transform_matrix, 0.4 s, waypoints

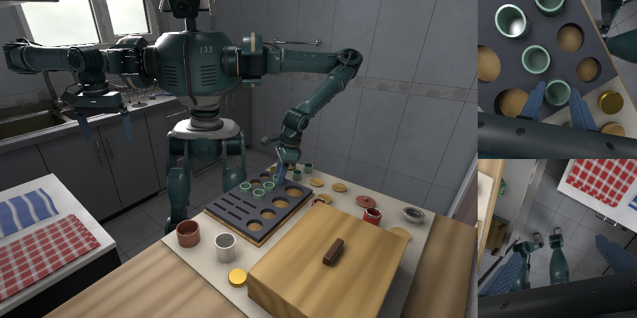R 367 -200 245, 0 0 -100, -1 -100 0, 110. L 280 304 50, 2 -20 -98, -100 -10 0, 36. Base. Camera 1031 210 534, -87 -5 -48, -4 100 -3
right matrix: 1.000 -0.008 0.002 0.367 -0.008 -1.000 -0.003 -0.200 0.002 0.003 -1.000 0.245; gripper: 0.110
left matrix: 0.094 -0.995 0.019 0.280 -0.974 -0.096 -0.205 0.304 0.206 0.001 -0.979 0.050; gripper: 0.036
base: 0.000 0.000 0.000

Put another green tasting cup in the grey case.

right matrix: 1.000 0.000 0.001 0.367 0.000 -1.000 0.001 -0.200 0.001 -0.001 -1.000 0.245
left matrix: 0.094 -0.995 0.020 0.279 -0.974 -0.096 -0.205 0.303 0.206 0.000 -0.979 0.045; gripper: 0.028
